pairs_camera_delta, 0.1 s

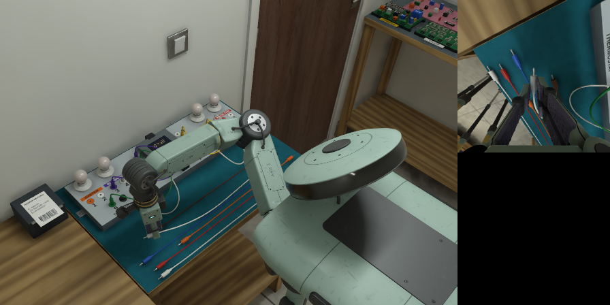R -213 225 1431, 4 69 72, -37 -66 65, 12. Base. Camera 2112, 5 -71 -70

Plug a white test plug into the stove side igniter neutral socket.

position x=-28 y=+10 z=-20 rotation rx=+0.0 ry=+12.1 rz=+7.7 grip=-2 | base forward=+0 left=+0 turn_left=+0.0
